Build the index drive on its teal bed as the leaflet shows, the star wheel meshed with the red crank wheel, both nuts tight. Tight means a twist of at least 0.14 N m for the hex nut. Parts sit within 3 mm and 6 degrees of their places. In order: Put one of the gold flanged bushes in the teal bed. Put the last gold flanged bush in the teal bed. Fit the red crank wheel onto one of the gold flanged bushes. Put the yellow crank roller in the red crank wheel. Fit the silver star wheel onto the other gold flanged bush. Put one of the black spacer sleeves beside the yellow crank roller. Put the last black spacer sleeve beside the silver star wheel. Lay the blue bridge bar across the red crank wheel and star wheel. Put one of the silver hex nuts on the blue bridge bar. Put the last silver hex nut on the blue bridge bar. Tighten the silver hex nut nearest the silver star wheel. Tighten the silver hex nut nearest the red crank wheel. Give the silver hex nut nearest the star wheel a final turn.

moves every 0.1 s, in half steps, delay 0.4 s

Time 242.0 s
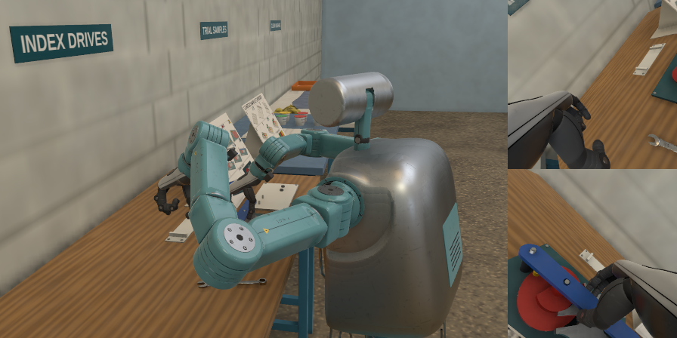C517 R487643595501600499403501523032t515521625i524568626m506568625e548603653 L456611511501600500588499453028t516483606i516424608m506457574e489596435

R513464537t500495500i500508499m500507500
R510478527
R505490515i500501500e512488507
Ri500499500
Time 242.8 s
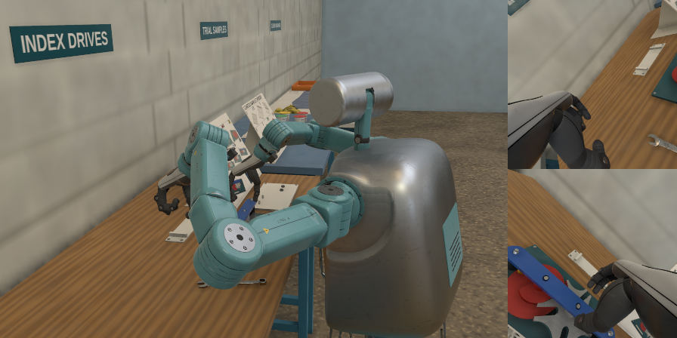C517 R490632604501600499403501523051t515514625i524580625m506579625e554598658 L456611511501600500588499453028t516483606i516424608m506457574e489596435

Rt500485501i495518501m499474480
Rt500478499i494522498m499468461
Rt501480497i494517496m500478457
Rm500491471
Ri498504499m501498488
Rm501499496
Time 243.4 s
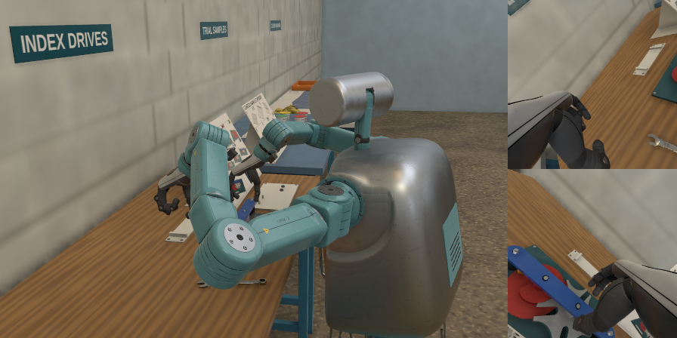C517 R490632604501600500403501523055t515507626i522589627m506566619e554597658 L456611511501600500588499453028t516483606i516424608m506457574e489596435

hold
hold
hold
R505504515500498500500t500509502i500497501
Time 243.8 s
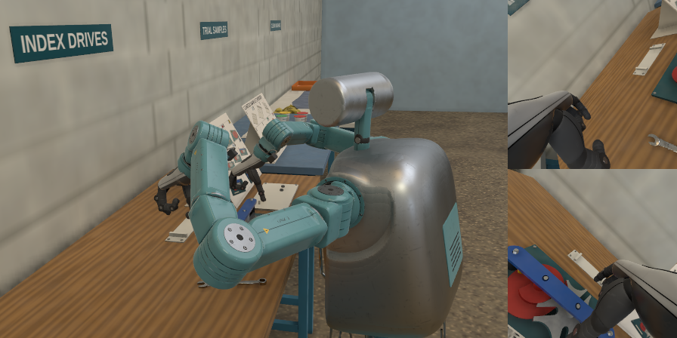C517 R490632604501600500403501523072t515488623i516606623m505544576e554597658 L456611511501600500588499453028t516483606i516424608m506457574e489596435

R513506535500492500500t499515502i499491502
R524512567500486500500t500516499i500489501
R534518590500480500500t500512494i500488500
R539520605500476500500t500511488i500489494
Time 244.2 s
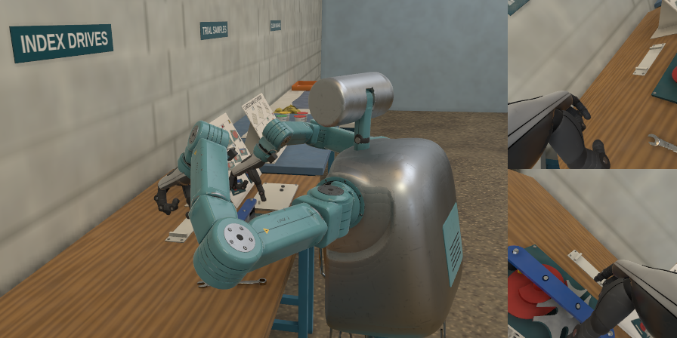C517 R490632604501600500403501523072t516488623i516606624m506544575e554597658 L456611511501600500588499453028t516483606i516424608m506457574e489596435

R542522613500476500500t501511485i500487486
R542522616499476502500t501510488i501488484e620510524
R542522616500474500500i501490488
R540520617500474500500t500503497i501492495
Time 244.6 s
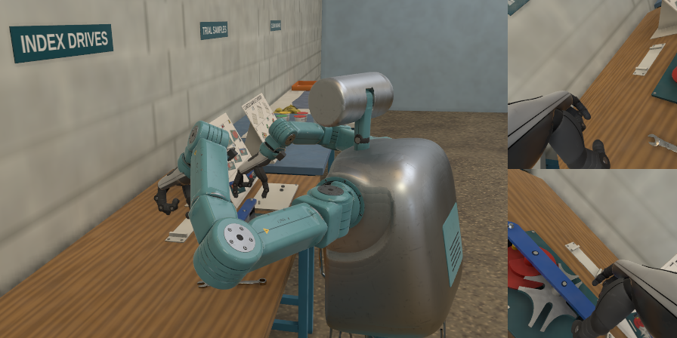C517 R496635620501600500401501511046t516506621i516592625m506543575e568601666 L456611511501600500588499453028t516483606i516424608m506457574e489596435

R540522617500474500500t500505499i500498499
R542522616502474501500t500501500i500499500
R542522616502474501500t500504499i500497499m500500498
R542522616500474500500t500500499i500498500m500500499
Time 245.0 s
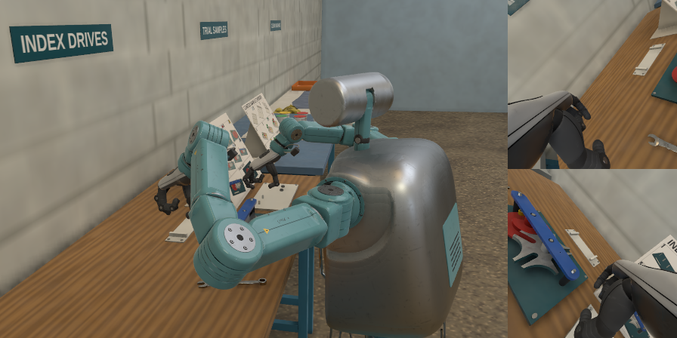C517 R505640645501600500400501493027t517518607i516576608m506543575e593604672 L456611511501600500588499453028t516483606i516424608m506457574e489596435

R541522615500474500500t500501499i501497499
R539522610502476501500t500506499i501493498m500500498
R536520599502478501500t500500501i500499500m500500501e477500503
R527514573503482499500t500500501i499502501
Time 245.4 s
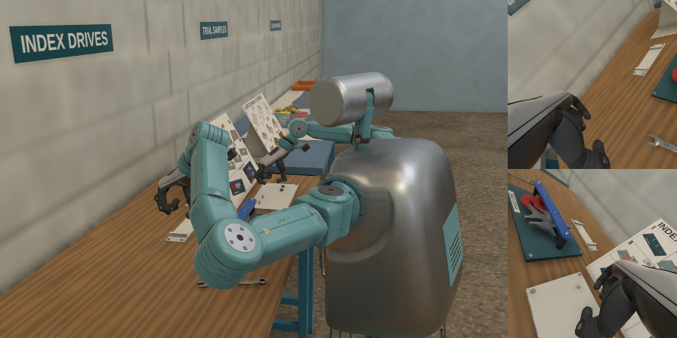C517 R513645670500600499404500474022t516521606i517572607m506544574e605606672 L456611511501600500588499453028t516483606i516424608m506457574e489596435

R516508546503488499500
R508504523
R502502508i500501500
hold
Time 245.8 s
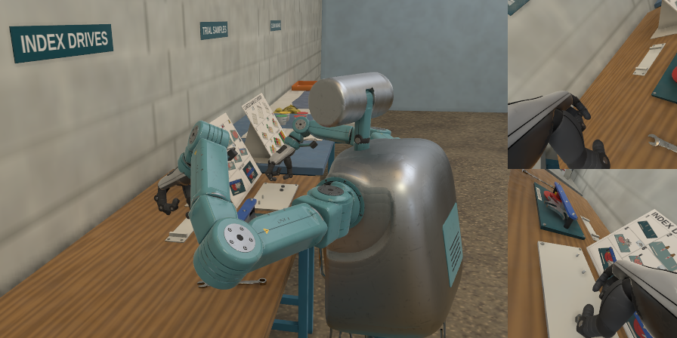C517 R521649693500600499409499458017t516524606i517568607m506543573e604607672 L456611511501600500588499453028t516483606i516424608m506457574e489596435

hold
hold
hold
hold
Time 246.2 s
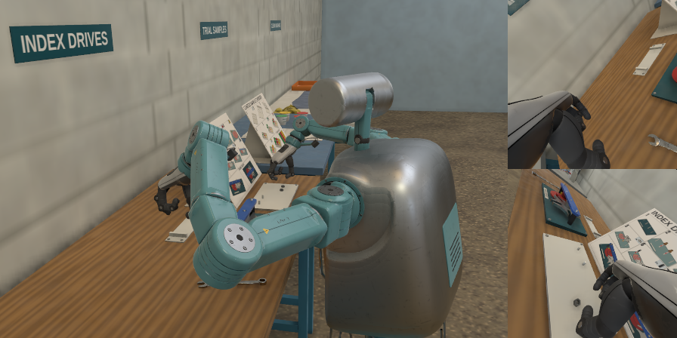C517 R523650697500600500411500454020t516522606i517571608m506543574e601607672 L456611511501600500588499453028t516483606i516424608m506457574e489596435

R499510497500496500500
R498524495500492500500
R498540495500492500500
R498548495
R499540497502498501500
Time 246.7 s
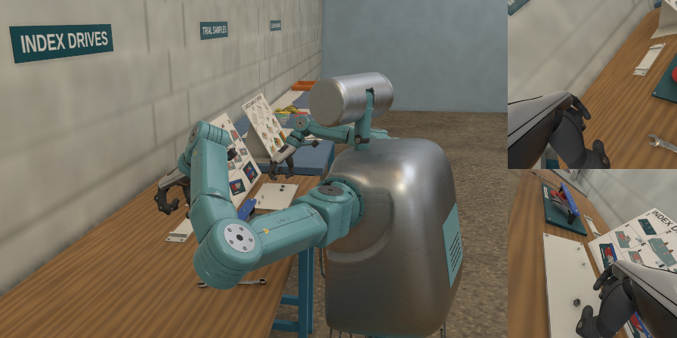C517 R523650697500600500411500454020t516522606i517572608m506543574e601607672 L456611511501600500588499453028t516483606i516424608m506457574e489596435

R499526497
R500512500
R500504500
hold
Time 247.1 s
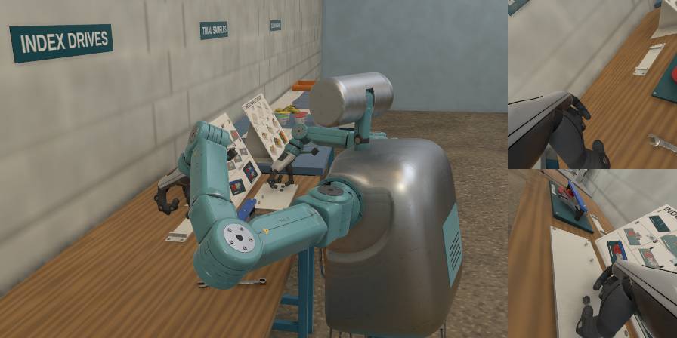C517 R522659696500600500413500450020t516522606i517572608m506543574e600610672 L456611511501600500588499453028t516483606i516424608m506457574e489596435

hold
Rt501505500i500495500
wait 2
Ri500495501
Rt500501500
